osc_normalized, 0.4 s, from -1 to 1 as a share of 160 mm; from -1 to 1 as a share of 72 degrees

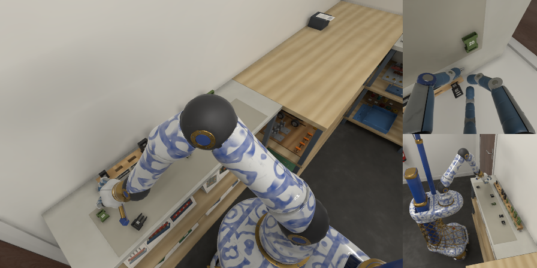R 577 293 71, 63 31 -71, 48 57 67, 23, tips 0 -29 147, 2 1 143, -24 14 146. Base. Camera 101 283 793, 45 -45 -77, -73 -69 -2

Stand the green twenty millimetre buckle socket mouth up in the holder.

[-0.114, 0.109, -0.069, -0.309, 0.042, 0.385, 0.67, 0.000, 0.000, 0.000, 0.000, 0.000, 0.000, 0.000, 0.000, 0.000, 0.000, 0.000, 0.000]
